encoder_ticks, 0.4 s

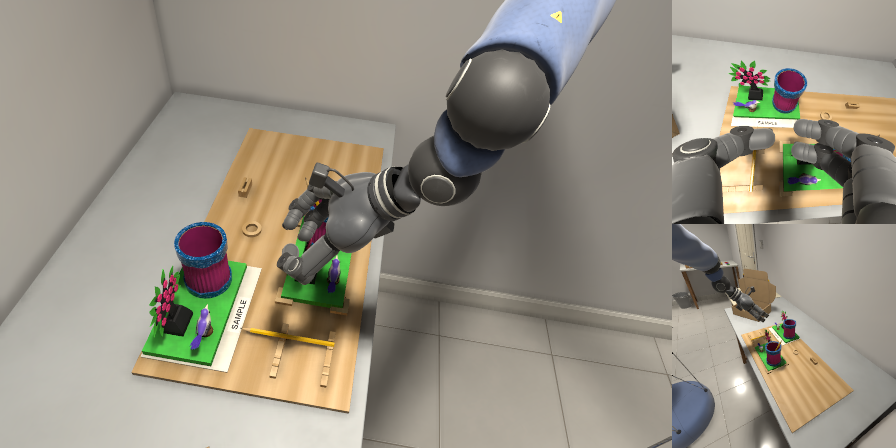R joints 119 19 -117 118 -61 -26 -102, 804 30 959, 67 11 -74, 27 -96 11, 20, tips 0 -22 159, 15 20 160, -15 20 160. Torso joints 572. Base. Camera 569 408 1469, 28 -63 -72, -88 -47 7
3404,2264,714,3396,1359,1750,892,20,0,-22,159,15,20,160,-15,20,160,572,0,0,2048

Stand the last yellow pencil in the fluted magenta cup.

3324,2182,741,3139,1323,2138,739,20,0,-22,159,15,21,160,-15,20,160,572,0,0,2048
